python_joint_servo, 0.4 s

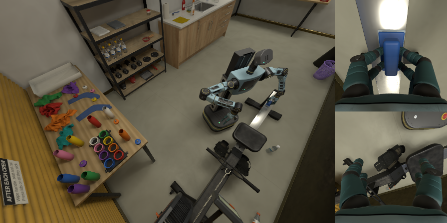R joints 57 94 -55 135 93 -90 -48, 328 -328 770, 0 0 -100, 0 100 0, 112, tips 19 -66 131, 19 66 131, -19 66 131, -19 -66 131. L joints -14 81 -47 68 110 -31 -8, 197 607 432, -1 0 -100, -92 -39 1, 23, tips 19 20 130, 19 -19 130, -19 -19 131, -19 20 131. Torso joints 490. Base. Camera 702 -1071 1869, -54 16 -83, 35 93 -5
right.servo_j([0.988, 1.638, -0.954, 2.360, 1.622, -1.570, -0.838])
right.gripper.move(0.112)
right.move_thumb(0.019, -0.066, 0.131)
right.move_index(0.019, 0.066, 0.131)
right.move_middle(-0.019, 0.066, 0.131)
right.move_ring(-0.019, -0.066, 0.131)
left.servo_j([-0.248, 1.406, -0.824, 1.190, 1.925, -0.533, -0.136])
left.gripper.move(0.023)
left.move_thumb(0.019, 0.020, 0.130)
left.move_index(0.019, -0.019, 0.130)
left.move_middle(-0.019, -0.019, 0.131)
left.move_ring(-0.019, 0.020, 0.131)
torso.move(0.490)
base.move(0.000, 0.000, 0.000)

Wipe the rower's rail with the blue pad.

right.servo_j([0.988, 1.636, -0.953, 2.360, 1.621, -1.572, -0.835])
left.servo_j([-0.222, 1.326, -0.823, 1.101, 1.897, -0.544, -0.153])
left.gripper.move(0.008)
left.move_thumb(0.019, -0.007, 0.118)
left.move_index(0.019, 0.021, 0.105)
left.move_middle(-0.019, 0.022, 0.103)
left.move_ring(-0.019, -0.023, 0.101)
